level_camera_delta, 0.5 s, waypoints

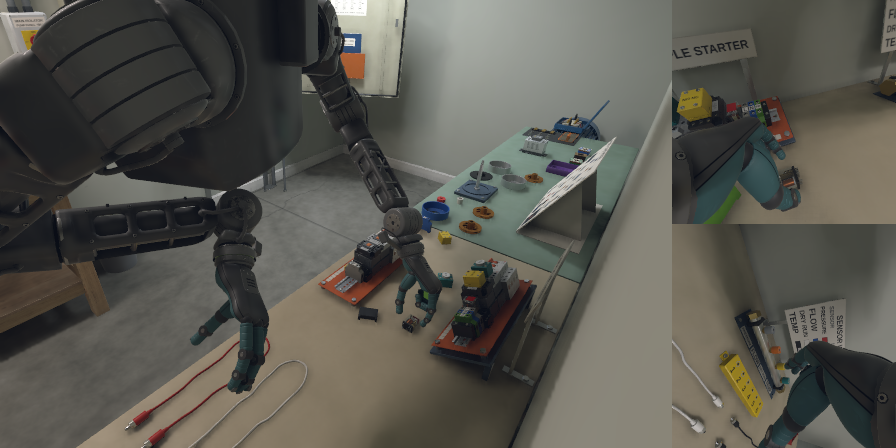R -163 473 392, -47 72 -51, 76 4 -64, 96, tips 15 -12 123, 21 106 124, 4 106 125, -13 107 122. L 191 649 672, -27 91 -33, -77 0 64, 31, tips 15 -15 125, 15 -78 125, 6 -44 74, -10 -40 66. Base. Camera 687, 1 51 86, 100 -2 0

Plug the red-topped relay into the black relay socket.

R500500500500500500500t500500500i500500500r500500500 L500521500499502500499t500500500i500500500m500500500r500500499 B500500500
